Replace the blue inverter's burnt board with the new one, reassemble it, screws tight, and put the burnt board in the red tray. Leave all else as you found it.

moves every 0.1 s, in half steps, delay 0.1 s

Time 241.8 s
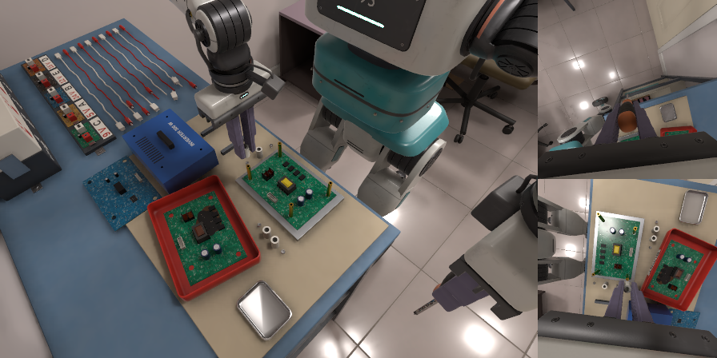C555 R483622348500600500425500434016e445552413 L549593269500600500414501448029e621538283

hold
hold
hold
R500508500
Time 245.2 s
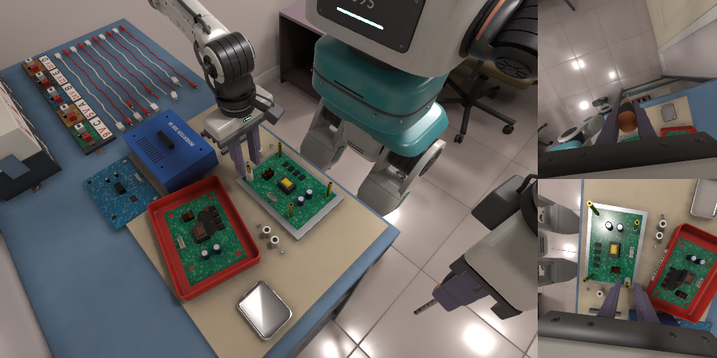C555 R482633349500600500425500434030e444558413 L549593269500600501414501448029e621539283

R518512573
R520538576e486510543
R516550563
R510550544
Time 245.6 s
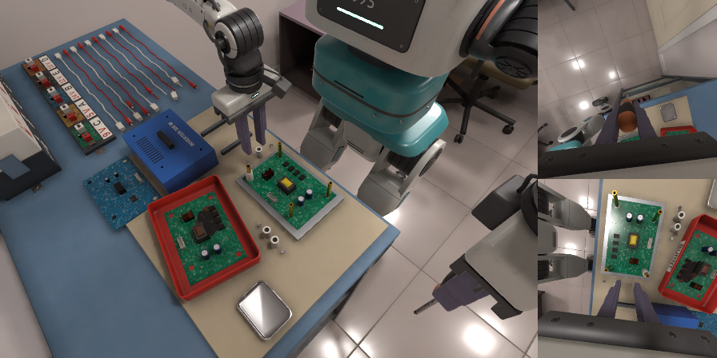C555 R486633361500600500425500434030e441557422 L549593269500600501414501448029e621539283

R506538524
R502520506
R500508500
R500504500
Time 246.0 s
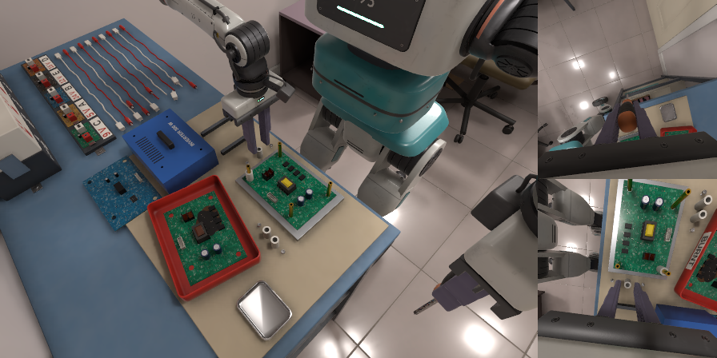C555 R488642369500600500425500434030e440562425 L549593269500600501414501448029e621539283

hold
hold
hold
R498508501
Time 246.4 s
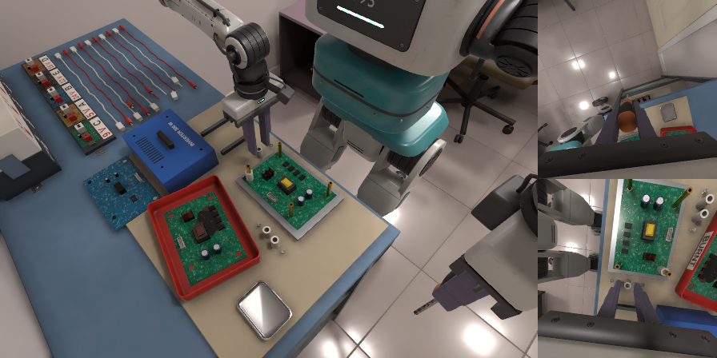C555 R488643369500600500425500434030e440562425 L549593269500600500414501448029e621539283

R498516501
R498524501
R500528500
R500518500
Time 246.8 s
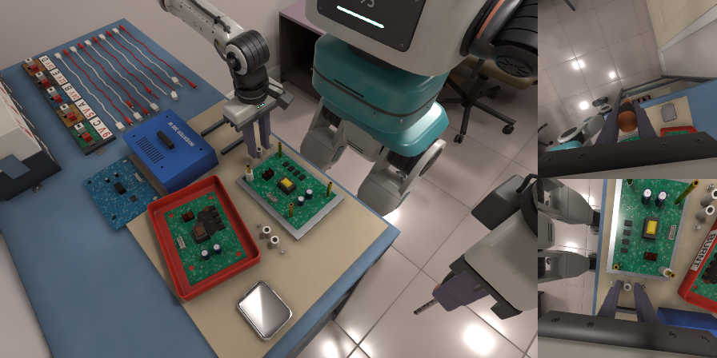C555 R488646369500600500425500434030e440564425 L549593269500600500414501448029e621539283

hold
hold
R500500500500500500470
hold
hold
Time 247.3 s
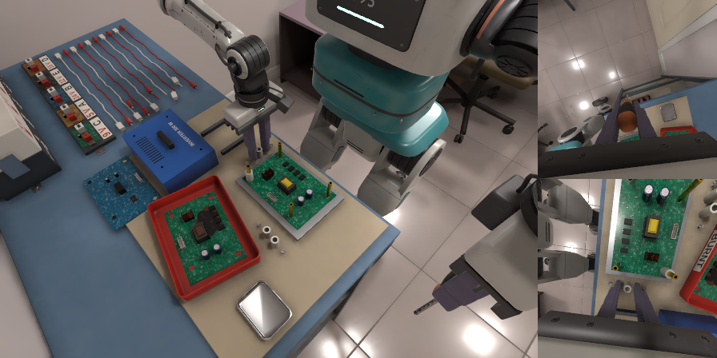C555 R488648369500600500425500434028e440565425 L549593269500600500414501448029e621539283

hold
hold
hold
R500486500
R502468499
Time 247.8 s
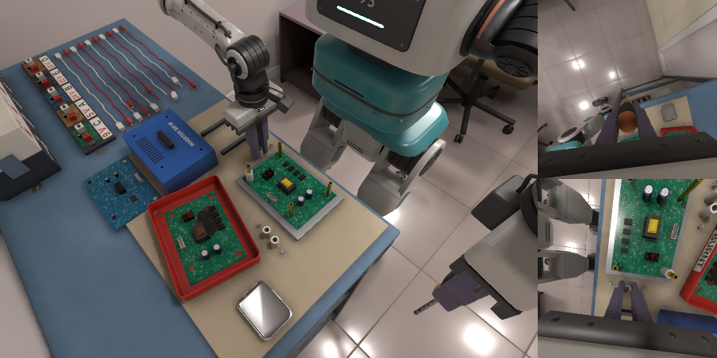C555 R488648369500600500425500434016e440565425 L549593269500600500414501448029e621539283

R509444496
R520426491
R534416487e512448473
R544416485500500500500e519442463
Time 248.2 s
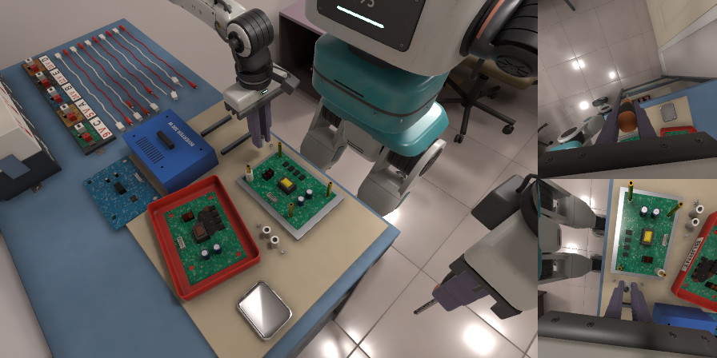C555 R491634368500600500425500434016e440559424 L549593269500600500414501448029e621539283

R547434482e521458458
R541460484
R525488491
R507504497
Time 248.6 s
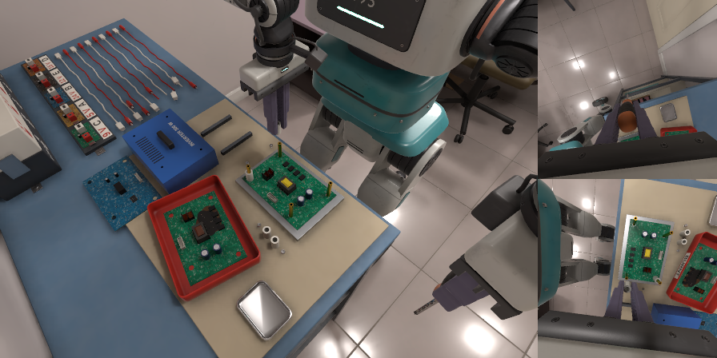C555 R500622364500600500425500434016e444550415 L549593269500600500414501448029e621539283

R499508498
R499506498
hold
hold
